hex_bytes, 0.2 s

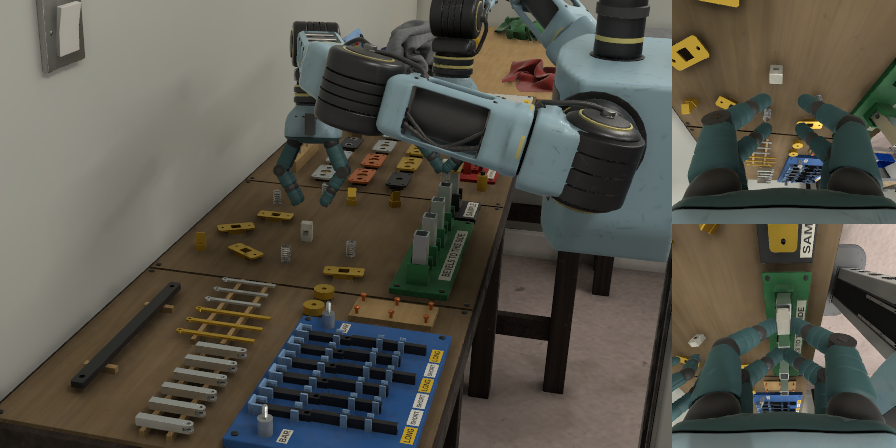R 175 453 1407, -2 99 -10, 97 0 -25, 9, tips 18 -13 130, 19 12 131, -19 5 128, -19 -7 128. L -25 492 1360, 0 97 -23, 100 -2 -10, 27, tips 19 22 131, 19 -21 131, -19 -22 131, -19 21 131. Base. Camera 573, 1 37 93, 100 -2 0

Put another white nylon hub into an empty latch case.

800800800800800800FFF80080080080080080080080080080080080081D7D48588117FC82BC33800800800800800800800800800800800800800800800
